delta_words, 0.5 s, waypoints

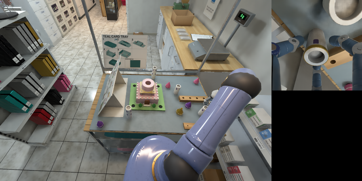R 553 682 437, 0 100 0, -44 0 90, 52, tips 0 -34 147, 29 17 146, -30 17 147. Base. Camera 758, 0 77 64, 100 0 0

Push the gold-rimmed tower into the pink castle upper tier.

R right 0 close 31t500516497i484490496m518490495 B500500500
